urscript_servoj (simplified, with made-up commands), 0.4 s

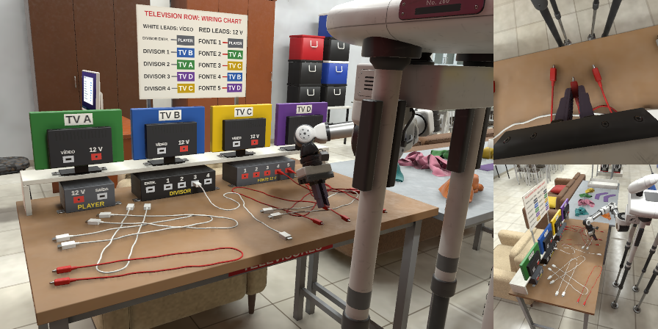R joints 76 93 -101 131 109 -97 -127, 484 -70 46, -49 -1 -87, -3 100 1, 12. Torso joints 636. Base. Camera -398 771 467, 82 -52 -25, -53 -85 3
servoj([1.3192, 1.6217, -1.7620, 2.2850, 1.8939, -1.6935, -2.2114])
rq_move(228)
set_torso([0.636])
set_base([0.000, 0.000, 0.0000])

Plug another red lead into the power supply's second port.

servoj([1.4062, 1.6526, -1.6635, 2.1641, 2.0850, -1.5948, -1.8894])
rq_move(255)
set_torso([0.638])
set_base([0.000, 0.000, 0.0001])
